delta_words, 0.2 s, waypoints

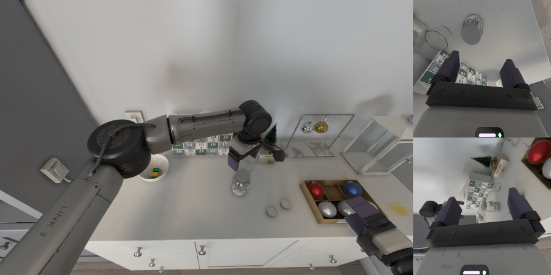R 420 454 181, -13 15 98, 43 90 -8, 94. L 125 419 345, 0 100 0, -80 0 -60, 82. Base. Camera 1524, 0 68 73, 100 0 0

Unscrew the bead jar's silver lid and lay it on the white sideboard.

R left 32 down 18 away 16 tipaway 4 ccw 2 tipright 8 L right 4 down 13 away 3 cw 8 B500500500
